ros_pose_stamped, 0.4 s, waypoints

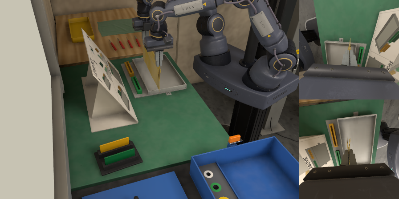R 387 -314 174, 0 0 -100, -94 35 0, 2. L 461 -112 174, 0 1 -100, 94 -35 -1, 2. Base. Camera 1109 719 783, -46 -65 -61, -81 59 -1
right_pose: {position: {x: 0.3872, y: -0.3140, z: 0.1737}, orientation: {x: -0.570, y: 0.821, z: 0.002, w: 0.000}}
right_gripper: {position: 0.0021}
left_pose: {position: {x: 0.4612, y: -0.1120, z: 0.1738}, orientation: {x: -0.820, y: -0.572, z: -0.002, w: 0.005}}
left_gripper: {position: 0.0019}
base: {forward: 0.0000, left: 0.0000, turn_left: 0.000}

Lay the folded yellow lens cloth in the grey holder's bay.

right_pose: {position: {x: 0.3794, y: -0.3695, z: 0.1465}, orientation: {x: -0.573, y: 0.819, z: -0.001, w: 0.001}}
right_gripper: {position: 0.0000}
left_pose: {position: {x: 0.4531, y: -0.1683, z: 0.1460}, orientation: {x: -0.820, y: -0.572, z: -0.001, w: 0.002}}
left_gripper: {position: 0.0000}
